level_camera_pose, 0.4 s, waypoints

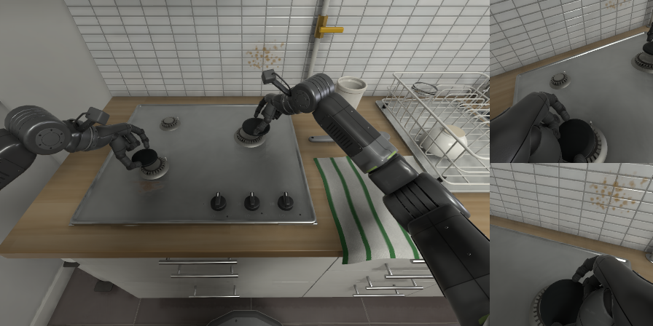R 38 412 543, -52 86 0, 0 0 100, 45, tips 18 6 124, 15 88 122, 6 45 63, -11 43 56, -22 42 51. L -270 417 405, 40 92 0, 0 0 -100, 36, tips 16 -12 114, 15 -81 115, 6 -45 63, -10 -43 56, -22 -41 51. Base. Head 0 45. Camera 655, 0 74 67, 100 0 0
R509603386448586500500500600045t500500500i500500500m500500500r500500500l500500500 L432604351540592500500500400036t500500500i500500500m500500500r500500500l500500500 B500500500 E500500

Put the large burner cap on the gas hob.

R505605386448586500500500600030t502525497i501477497 L435607351540592500500500400021t500491499i500510498m500500501r500501500l501500501 E501500
